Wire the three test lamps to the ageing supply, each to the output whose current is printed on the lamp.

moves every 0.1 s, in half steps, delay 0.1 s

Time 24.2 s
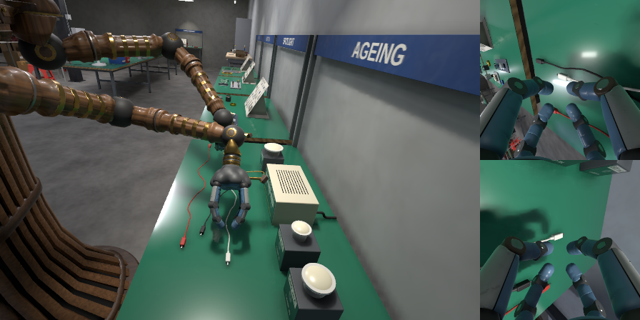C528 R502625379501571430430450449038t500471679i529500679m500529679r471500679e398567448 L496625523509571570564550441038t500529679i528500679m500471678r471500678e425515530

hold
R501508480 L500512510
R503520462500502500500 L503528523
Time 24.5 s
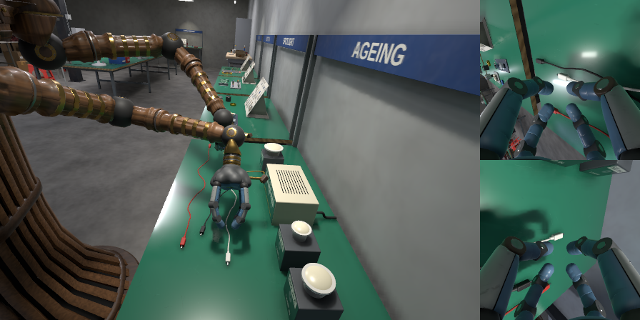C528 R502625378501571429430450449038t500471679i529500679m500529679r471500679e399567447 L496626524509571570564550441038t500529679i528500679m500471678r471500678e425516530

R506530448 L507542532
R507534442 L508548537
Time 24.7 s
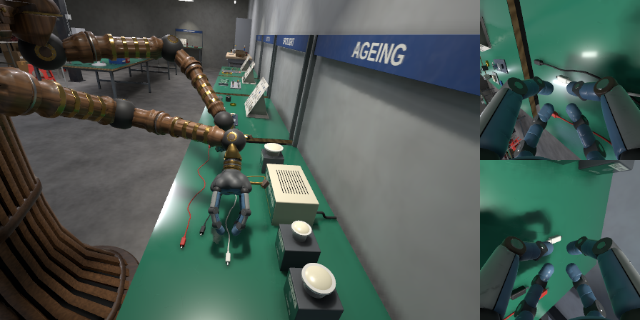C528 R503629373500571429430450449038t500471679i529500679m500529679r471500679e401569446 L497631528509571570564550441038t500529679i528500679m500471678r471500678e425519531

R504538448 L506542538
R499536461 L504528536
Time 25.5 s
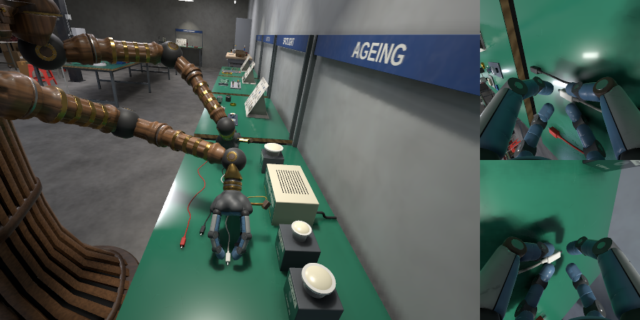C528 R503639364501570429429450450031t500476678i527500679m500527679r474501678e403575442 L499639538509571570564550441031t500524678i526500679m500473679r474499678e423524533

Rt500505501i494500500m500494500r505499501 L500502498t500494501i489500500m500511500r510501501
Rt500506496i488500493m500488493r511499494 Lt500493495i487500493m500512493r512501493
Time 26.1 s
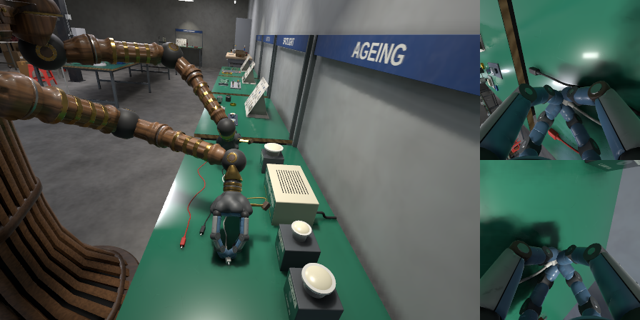C528 R504639364501570429429450450006t500484675i507497670m498509671r484506675e403575442 L499639538509571570564550441007t500517676i507502670m499490671r484494675e423524533

Rt500511493i492503495m502489493r518491489 Lt500488492i491498494m501511493r516509490
R499494498 L499494498
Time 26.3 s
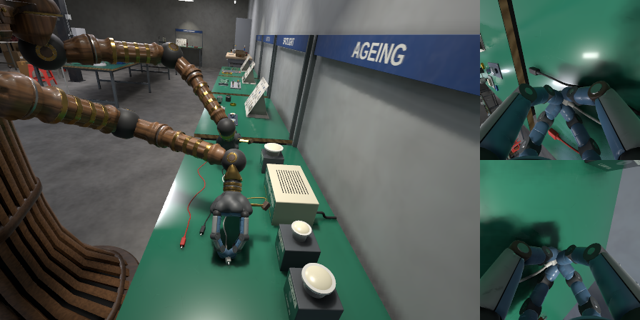C528 R503639364501570429429450450006t500483676i507497670m499509671r483506675e403575442 L499639538509571570564550441007t500517676i508502671m499490671r484494675e423524533

R498468500r518490489 L499470496t500486492i490498494m501512493r518509490
R498442508500496500500e499480512 L498446489500502500500r518510490
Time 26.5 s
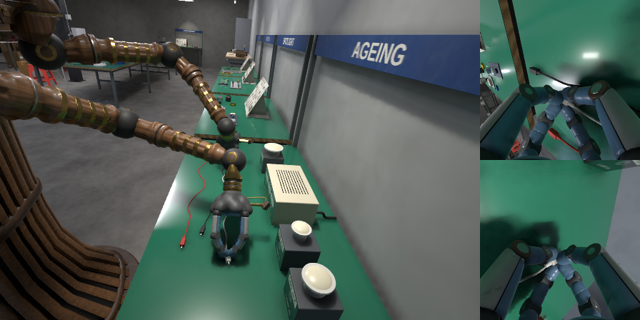C528 R504636364501570429429450450006t500483676i507497670m498509671r483505675e403573443 L499637538509571570564550441007t500517676i507503670m499490671r484494675e423523533

R501436531500480500500e469482519 L502436474502516500500t500485491i488497492m501513491r520510488
R503444548498462500500e441490523 L505440460502532500500t500486492i490497494m501512493r518510489
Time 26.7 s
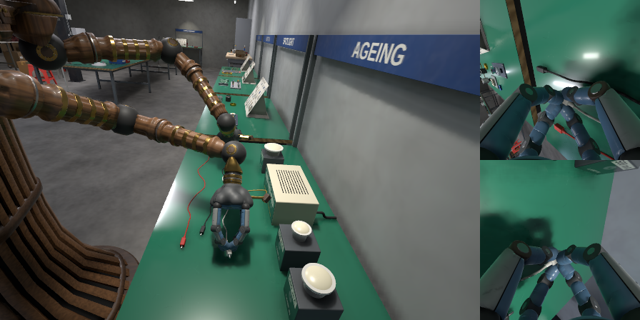C528 R504629367506570429433450445006t500483676i507497670m498509671r483505675e399571445 L500630536513570570560550438006t500517676i507503671m498491671r484494676e422517534

R504460554498452500500t500512493r518489488e426498520 L508454455502540500500
R504474554498450500500t500513492i490503493m502488492r520489487e425502515 L510470457502546499500t500483490i487497491m502515490r521511486
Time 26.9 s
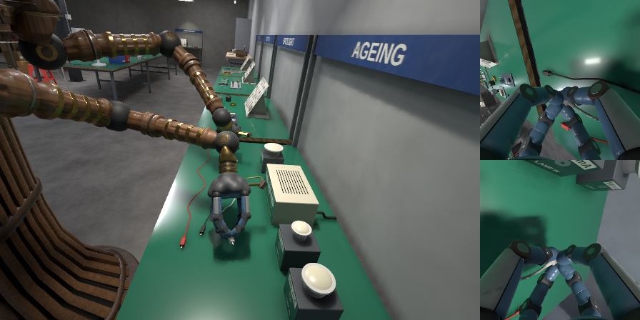C528 R505624373519570431444450434006t500483676i507497670m498509671r483505675e391570448 L501625531524570567550551430006t500517676i507503671m498491672r484494676e420511535

R506484555496448499500r520488487 L512482456502548499500t500481488i484497488m502518487r525511483
R508490555496448499500t500514492 L513488454502548499500t500478485i481497485m502521484r528511480
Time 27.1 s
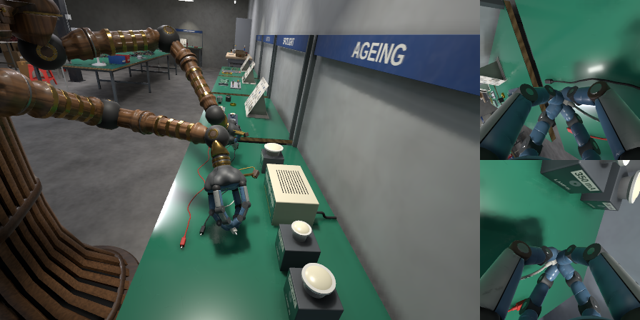C528 R506623380532569435458449425006t500483676i507497670m498509671r483505675e382571449 L503623526536569562537551422006t500517676i507503671m498491672r484494676e419507536

R509492558499448498500 L513490452502546499500
R511496560499448498500t500517490i487503491m502485490r523488485 L515494452502546499500t500477485i481497485
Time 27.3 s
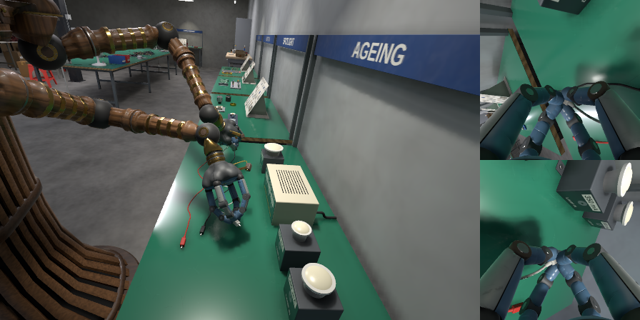C528 R508622387545568442474448419006t500483676i507497670m498509671r483505675e374570450 L505622520547568556522552417005t500517676i506503670m498491671r484494676e417504537

R513504560499448498500t500519487i484503488m502482487r526488482e449510497 L516502450500548498500i481497486
R514508563499448498500t500520486i482503487m502480485r528488480e459518491 L518508449500548498500e479518528
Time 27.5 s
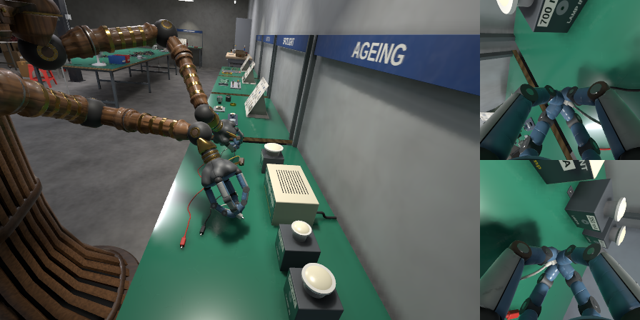C528 R510622394556567452490448415006t500483676i507497670m498509671r484505675e368571450 L507622515557568547507552415005t500516676i506503670m498491671r484494676e416503538

R518512564500448498500t500521486i483503487e468526487 L520512447500548498500e475538535
R522516563500448498500m502481486 L526516451501548496500e479538530
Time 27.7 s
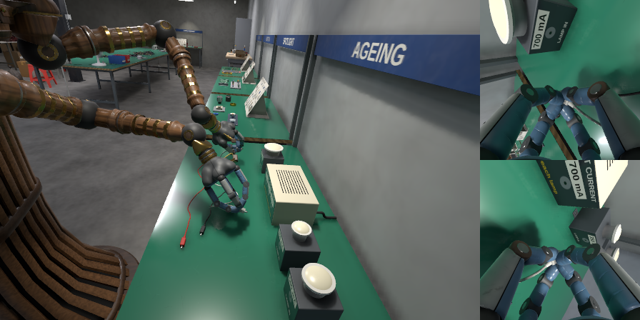C528 R512623402565567463507447415005t500483676i506497670m498508671r484505675e364574448 L510623509565567536492553416005t500516676i506503670m498491671r484494676e414506542

R531518550501452496500 L535518457501546496500r528512481e476546531
R538518540501456496500 L539518466499540498500e469562538
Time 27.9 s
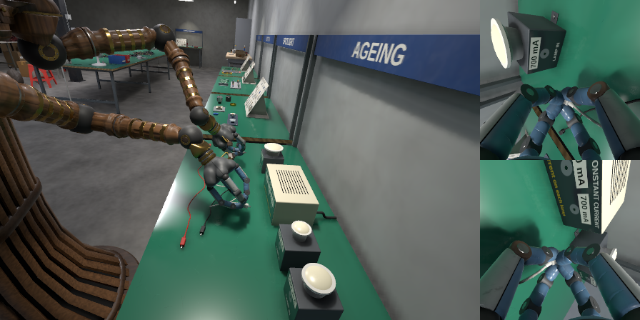C528 R516625409571566475521446418005t500483676i506497670m498508671r484505675e363579445 L514625503571566525478554419005t500516676i506503670m498491671r484494676e412510544

R537516525500464498500 L537514480499530498500e472562533
R530512511502474499500 L530508493499520496500e478552524
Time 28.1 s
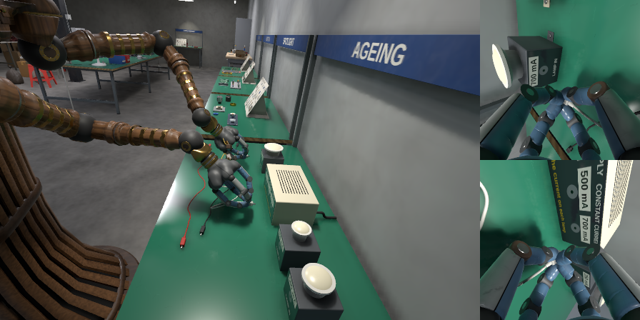C528 R520627413574565485532446422005t500483676i506497670m498508671r484505675e365585442 L519627501573566516469553422005t500516676i506503670m498491671r484494676e409517548

R518506502r527487480 L517502498499510498500e487530513
R505502497502496500500 Lr527513481
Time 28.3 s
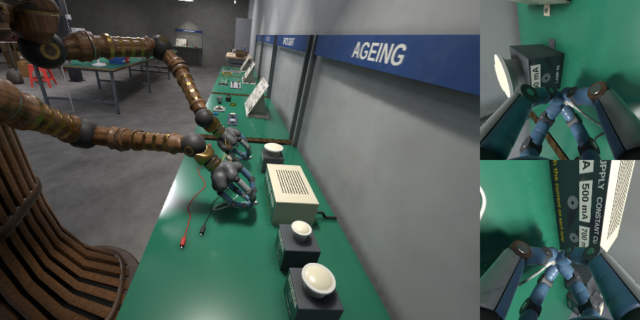C528 R522628413575565489536446424005t500483676i506497670m498508671r484505675e367588439 L521628500574566513466554423005t500516676i506503670m498491671r484494676e407520549

Rt500518488i486503490m502484488r524486483 Lt500479486i484497488m502518487r524514484
Rt500513492i493503495m502490494r517486489 Lt500484490i490497494m502512493r517514490
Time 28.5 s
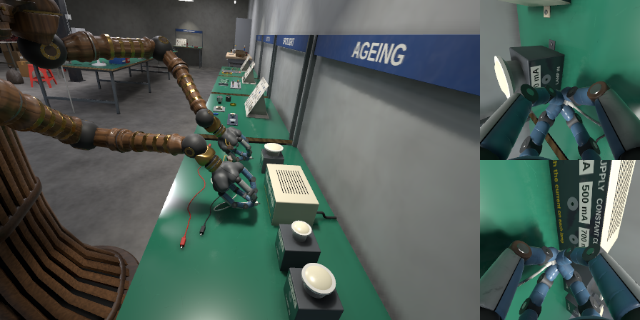C528 R522628414575565490537446424005t500483676i506497670m498508671r484505675e367588439 L521628500574566512466553423005t500516676i506503670m498491671r484495676e407520549

Rt500514491r517485489 Lt500483490
Rt500516490 Lt501482488
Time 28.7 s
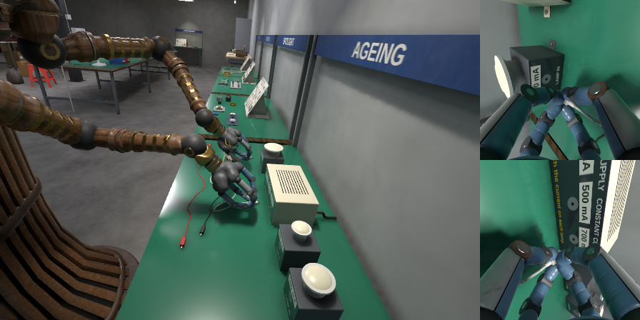C528 R522628414575565490537446424006t500483676i507497670m498508671r483504676e367588439 L521628500574566512466553423005t500517677i506503671m498492672r483495677e407520549

Li490497493
hold
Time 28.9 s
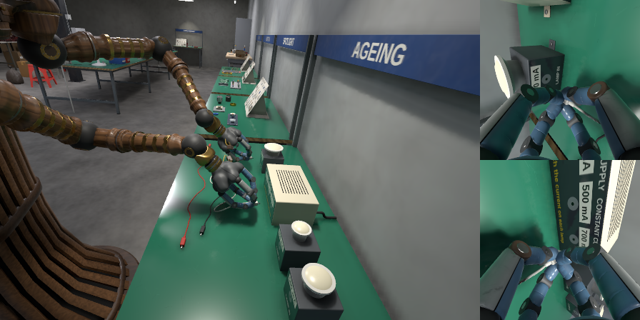C528 R522628413575565490537447424006t500483676i507497670m498508671r483504676e367588439 L521628500574566512466553423005t500517676i506503671m498492672r483495677e407520549

R505500497 L504500499
R515502497 L513502497500498498500
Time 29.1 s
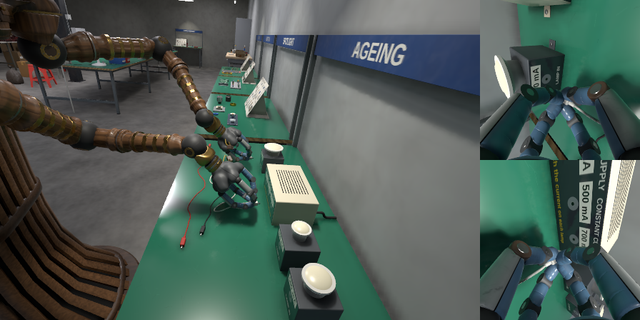C528 R523628413575565490537447424006t500483676i507497670m498508671r483504676e368588439 L521628501574566512466553423005t500517676i506503671m498492672r483495677e407520549

R523504499 L522504495t501481488r518514488
R525506500 L526504494500498498500
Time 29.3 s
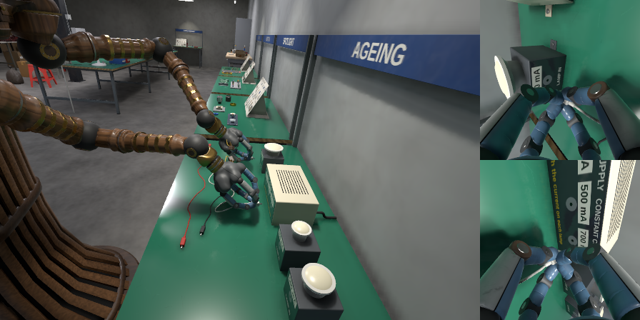C528 R526629414575566490537447424006t500483676i507497670m498508671r483504676e370588439 L524629500575565513467553422005t500516676i506503671m498492672r483495677e409522548

R523504499 L524502495500498498500
R518502500 L519500496
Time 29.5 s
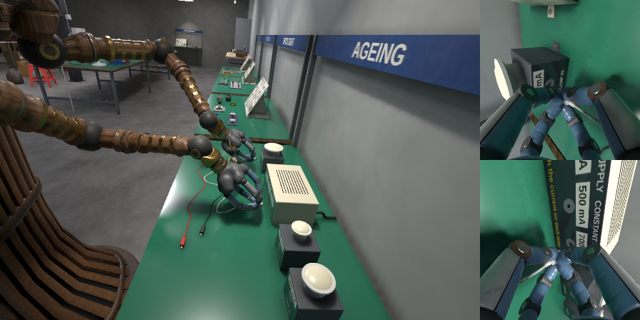C528 R529629414575566490537447424006t500483676i507497670m498508671r483504676e373589439 L527629500575565514468554422005t500516676i506503671m498492672r483495677e410523547

R517498498 L517498498
R517498498 L515498497
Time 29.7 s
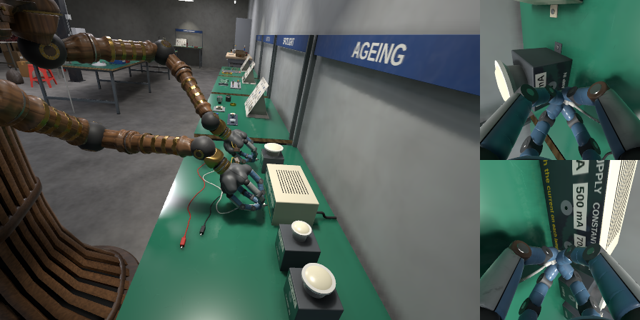C528 R531630414575566490537447424006t500483676i507497670m498508671r483504676e375589439 L529630500575565514468554422005t500516676i506503671m498492672r483495677e411523546

R515498497 L515498497
R513498499e519496506 L513498497r518515489
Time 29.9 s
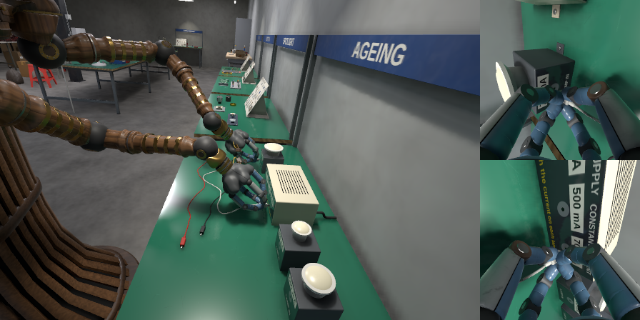C528 R532630414575566490537447424006t500483676i507497670m498508671r483504676e377589439 L531630500575565514468554422005t500516676i506503671m498492672r483495677e412524545

R513500499e517496506 L511498498
R511500496500500498500 L512498501t501479486i488497492m502513491r520515487
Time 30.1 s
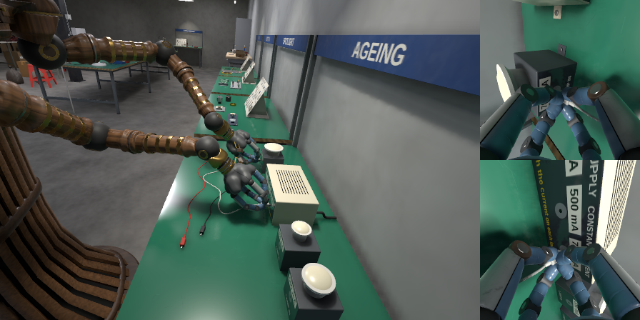C528 R533630414575566490537447424006t500483676i507497670m498508671r483504676e378588439 L532630500575565513468554422005t500517676i506503671m498492672r482496677e413524544

R513500497t501519488i489503493m502487491r521486486 L515500499t501477484i485497489m502516488r524515484
R517502496t501521486i486503490m502484488r525486483 L516502500t501475483i482497486m503519485r527514481
